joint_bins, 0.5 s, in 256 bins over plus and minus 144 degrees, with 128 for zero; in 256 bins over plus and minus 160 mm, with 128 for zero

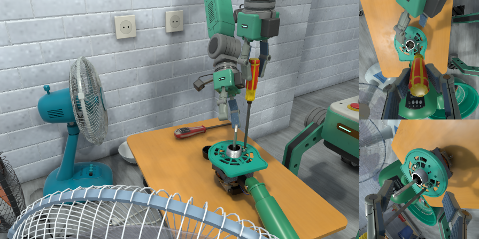R joints 76 39 55 95 46 5 147, 495 -142 410, 30 64 -71, -73 -33 -60, 80. L joints 96 -9 63 71 106 67 -11, 485 -85 559, -1 2 -100, -100 -7 1, 24. Torso joints 35. Base. Camera 936 429 788, -40 -79 -46, -89 46 0

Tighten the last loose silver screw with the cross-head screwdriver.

128 128 128 128 128 128 128 177 131 127 123 129 133 123 184 0 130 128 128 128
